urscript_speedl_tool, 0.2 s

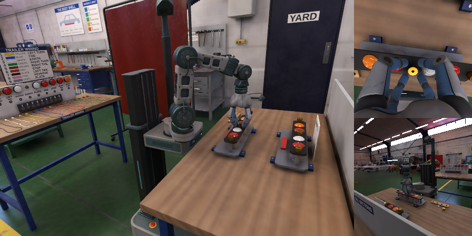R 301 416 993, 0 100 0, -92 0 -39, 40, tips 0 -29 157, 30 0 157, 0 29 157, -29 0 157. Base. Camera 524, -2 35 94, 100 7 0

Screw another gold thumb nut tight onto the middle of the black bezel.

speedl(in_tool([0.000, 0.000, 0.000, 0.00, 0.00, -1.85]), a=5)
rq_move(190)
set_thumb([0.000, 0.000, 0.000])
set_index([0.000, 0.000, 0.000])
set_middle([0.000, 0.000, 0.000])
set_ring([0.000, 0.000, 0.000])
set_base([0.000, 0.000, 0.00])
